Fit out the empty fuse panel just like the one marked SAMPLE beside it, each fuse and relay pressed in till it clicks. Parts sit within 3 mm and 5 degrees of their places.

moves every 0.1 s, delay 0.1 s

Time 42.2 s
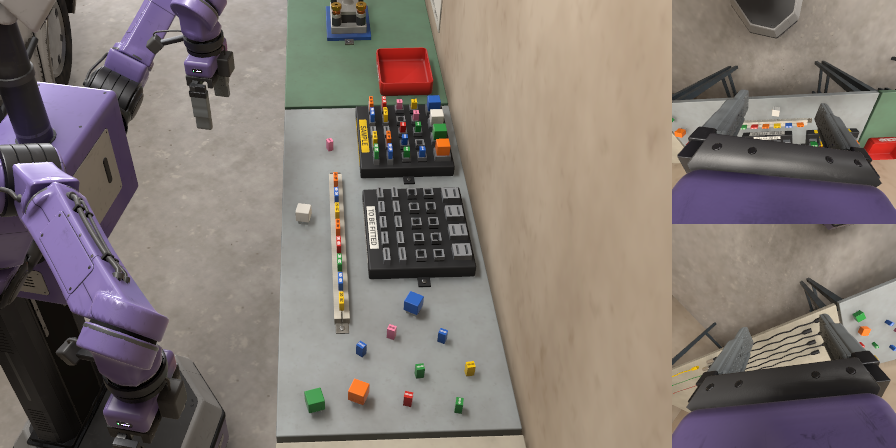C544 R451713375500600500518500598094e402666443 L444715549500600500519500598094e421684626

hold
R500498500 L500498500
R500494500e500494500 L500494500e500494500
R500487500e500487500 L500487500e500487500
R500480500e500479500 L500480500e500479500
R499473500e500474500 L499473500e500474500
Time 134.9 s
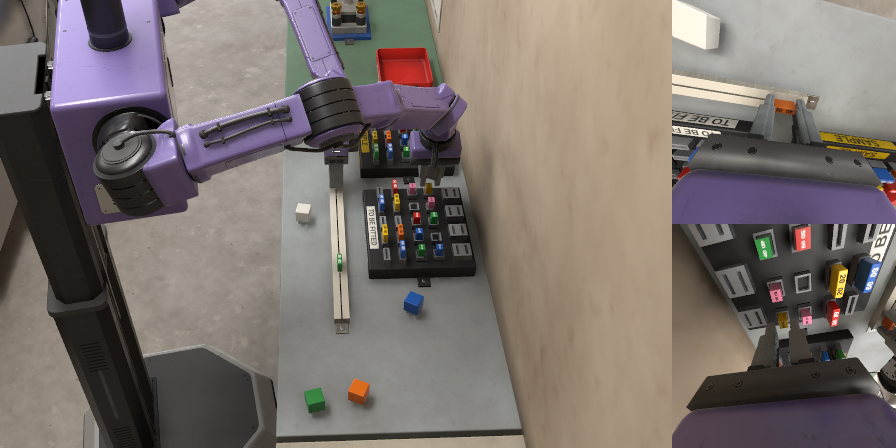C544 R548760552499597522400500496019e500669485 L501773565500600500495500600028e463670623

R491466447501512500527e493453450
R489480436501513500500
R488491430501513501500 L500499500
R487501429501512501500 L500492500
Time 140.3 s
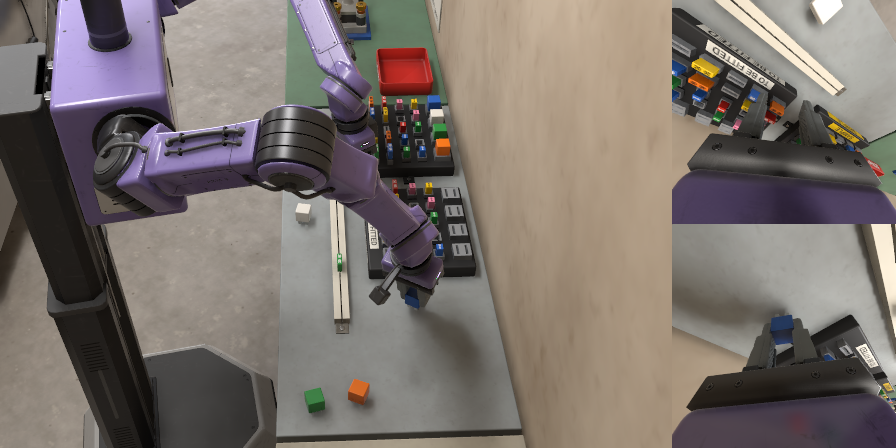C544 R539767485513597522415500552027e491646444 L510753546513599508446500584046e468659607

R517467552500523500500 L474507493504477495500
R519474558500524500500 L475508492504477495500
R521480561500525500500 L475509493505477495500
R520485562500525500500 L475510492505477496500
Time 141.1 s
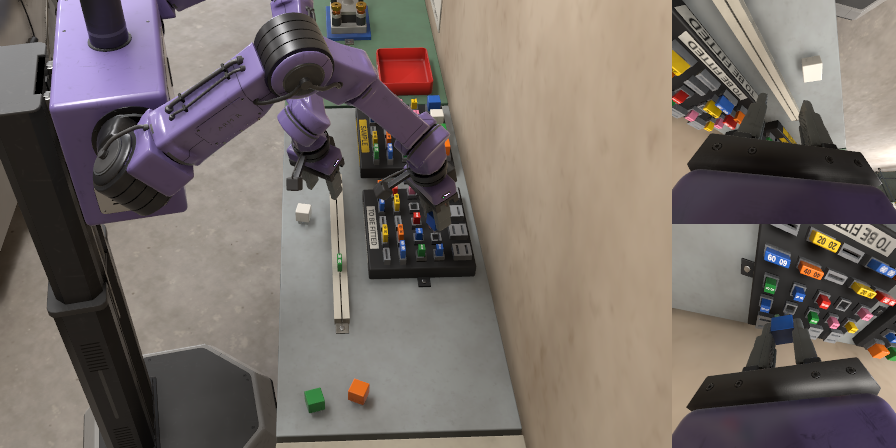C544 R551754519522597512451500587027e489641479 L495758542514596526413500549046e471659596

R520504564500525500500e498536553 L477515493506478497500
R519509563500524500500e502546545 L479517494506480498500
R517515559500523499500e506554535 L482517495505483499500
R513520546501519499500e508552523 L488513497503488499500
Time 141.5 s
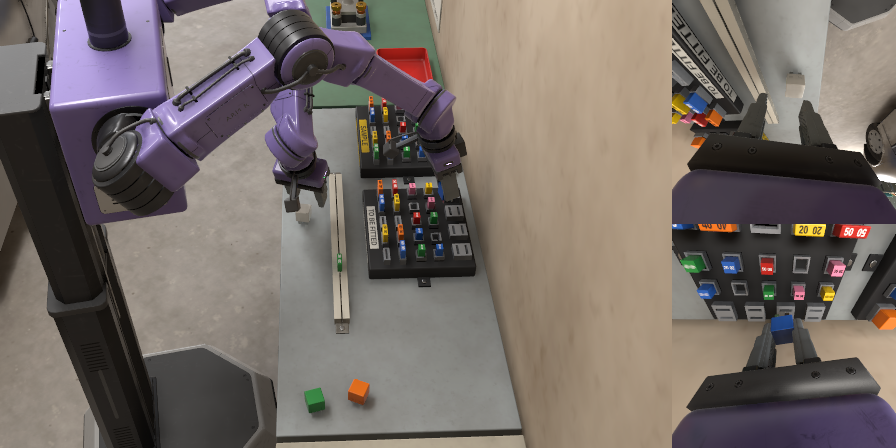C544 R557754539524597506476500597027e489651497 L487763539510593535404500526046e473663588

R509523530501514499500e508545513
R505517514
R503510505
hold
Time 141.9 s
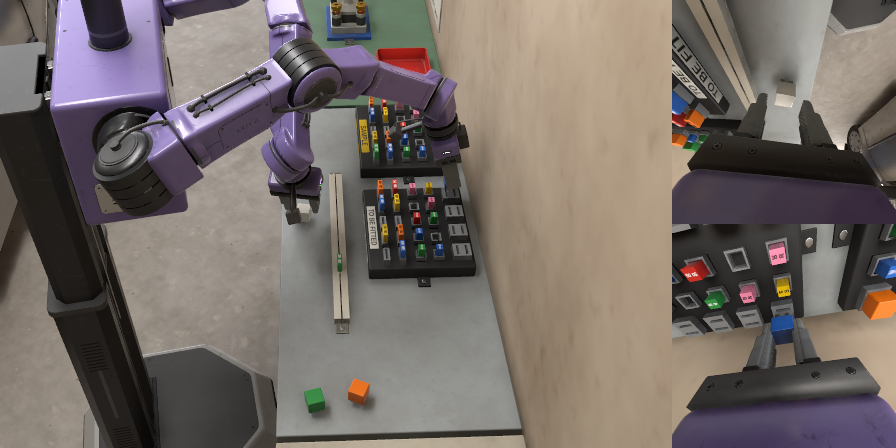C544 R561761552525597502494500600027e491667503 L485766539507592538401500516046e474666585

hold
hold
hold
R500500499
hold
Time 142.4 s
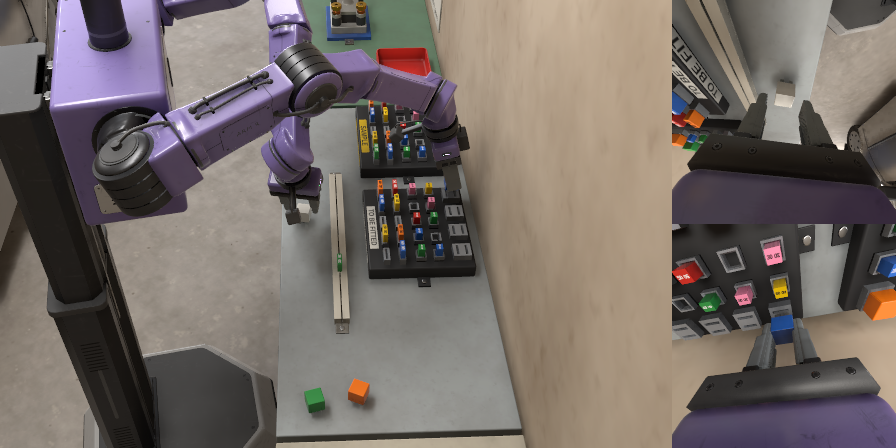C544 R561762552526597502495500600027e491668503 L484766539507592538401500516046e474666585

R500501498
R499503498
R499508499e504506497
R499512499e504509498
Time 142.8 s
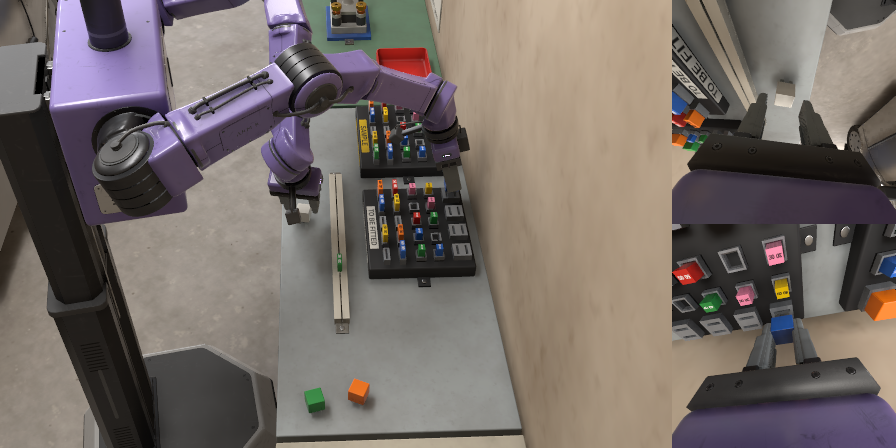C544 R561762552526597502495500600027e491668503 L484766539507592538401500516046e474666585

R500515500e504513499
R500518500e502514500
R500522499e502516500
R500524499
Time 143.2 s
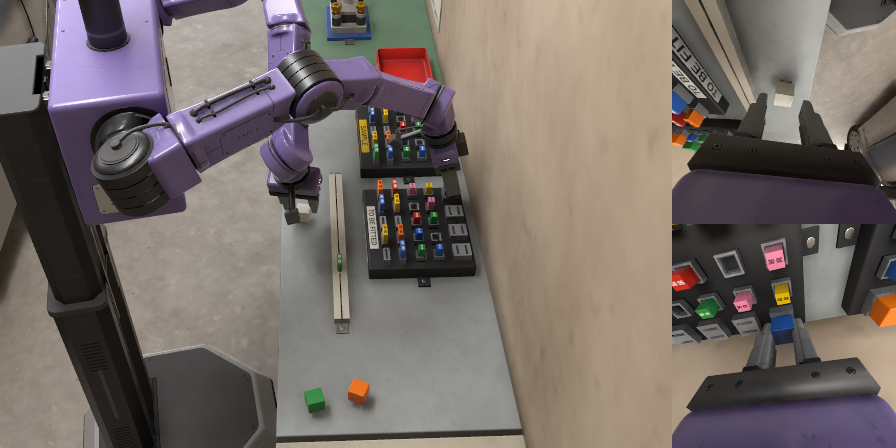C544 R561765552527596502495499600027e492671503 L484766539507592538401501516046e474666585

R500524499
R500519499
R500509499
R500500499
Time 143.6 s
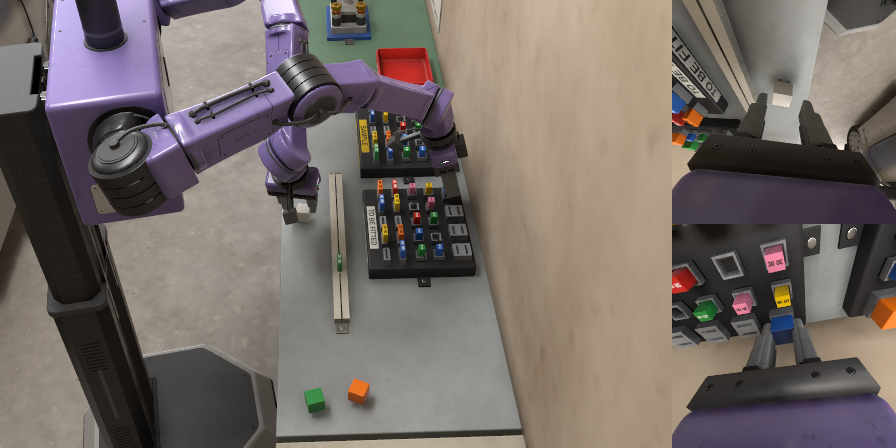C544 R561766552527596502495500600027e492672503 L484766539507592538401501516046e474666585

R500498499
hold
R499497499
hold
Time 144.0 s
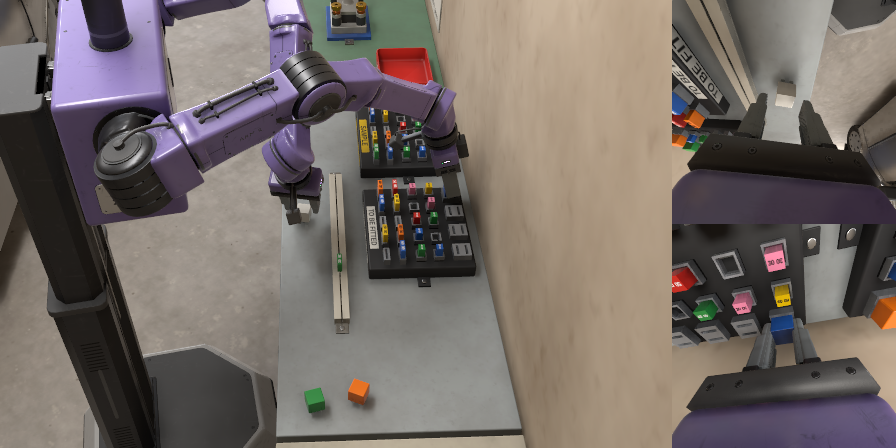C544 R561766552525597502495500600027e492671502 L485766539506592538401500516046e474666585

hold
hold
R500499500499501500510 L500509504500501500500
R500500499499501500508 L501517507500503500500
L501522508
